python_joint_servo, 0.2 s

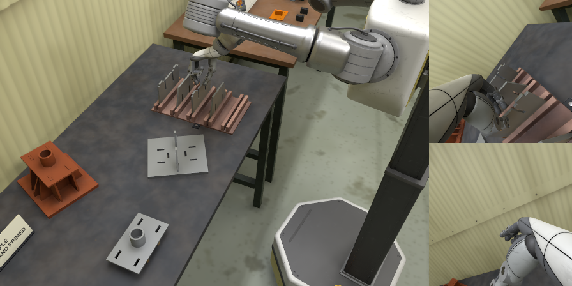R joints 55 30 -3 105 -124 77 -110, 655 -33 503, 13 88 -46, 99 -10 10, 104, tips 9 -10 133, 25 112 135, 7 113 135, -11 113 131. L joints 93 38 -104 94 -123 76 -88, 633 138 118, -6 30 -95, -98 -19 0, 14, tips 16 -36 134, 26 -67 135, 7 -65 136, -11 -43 71. Torso joints 811. Camera -120 1122 1037, 41 -58 -71, -82 -58 0
right.servo_j([0.962, 0.525, -0.054, 1.829, -2.158, 1.336, -1.924])
right.gripper.move(0.104)
right.move_thumb(0.009, -0.010, 0.133)
right.move_index(0.025, 0.112, 0.135)
right.move_middle(0.007, 0.113, 0.135)
right.move_ring(-0.011, 0.113, 0.131)
left.servo_j([1.632, 0.661, -1.823, 1.648, -2.142, 1.331, -1.537])
left.gripper.move(0.014)
left.move_thumb(0.016, -0.036, 0.134)
left.move_index(0.026, -0.067, 0.135)
left.move_middle(0.007, -0.065, 0.136)
left.move_ring(-0.011, -0.043, 0.071)
torso.move(0.811)

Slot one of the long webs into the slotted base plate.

left.servo_j([1.612, 0.653, -1.832, 1.643, -2.164, 1.321, -1.523])
left.gripper.move(0.006)
left.move_thumb(0.017, -0.040, 0.134)
left.move_index(0.026, -0.062, 0.135)
left.move_middle(0.007, -0.059, 0.136)
left.move_ring(-0.011, -0.044, 0.071)
